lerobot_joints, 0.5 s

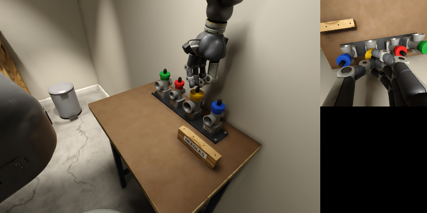R joints 25 41 16 98 -21 48 -80, 630 -101 178, 4 8 -100, 47 88 9, 0, tips 0 -8 174, 30 2 176, 0 10 180, -30 4 176. Torso joints 886. Camera 118 -279 458, 65 45 -61, 58 -81 3
{"j1.pos": 24.9, "j2.pos": 41.4, "j3.pos": 16.5, "j4.pos": 97.9, "j5.pos": -21.3, "j6.pos": 47.5, "j7.pos": -80.4, "grip.pos": 0, "thumb_x.pos": 0.0, "thumb_y.pos": -7.7, "thumb_z.pos": 174.2, "index_x.pos": 30.3, "index_y.pos": 2.5, "index_z.pos": 176.4, "middle_x.pos": 0.0, "middle_y.pos": 10.4, "middle_z.pos": 179.8, "ring_x.pos": -30.3, "ring_y.pos": 4.0, "ring_z.pos": 176.3, "t1.pos": 886.4}

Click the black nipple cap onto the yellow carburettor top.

{"j1.pos": 24.0, "j2.pos": 45.1, "j3.pos": 15.6, "j4.pos": 96.9, "j5.pos": -21.5, "j6.pos": 44.6, "j7.pos": -78.9, "grip.pos": 0, "thumb_x.pos": 0.0, "thumb_y.pos": -6.7, "thumb_z.pos": 174.2, "index_x.pos": 30.3, "index_y.pos": 1.9, "index_z.pos": 177.0, "middle_x.pos": 0.0, "middle_y.pos": 3.8, "middle_z.pos": 177.4, "ring_x.pos": -30.3, "ring_y.pos": 5.0, "ring_z.pos": 177.3, "t1.pos": 885.9}
